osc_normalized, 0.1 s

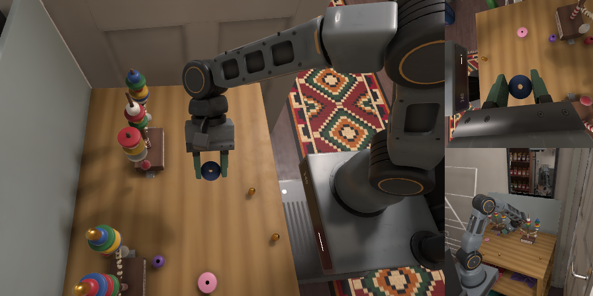R 450 -27 171, 0 71 -71, 100 0 -1, 42. Base. Camera 478 187 716, -9 -43 -90, -99 9 6

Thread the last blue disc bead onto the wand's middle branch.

[0.048, -0.061, 0.058, 0.000, 0.002, -0.107, 0.31, 0.000, 0.000, 0.000]
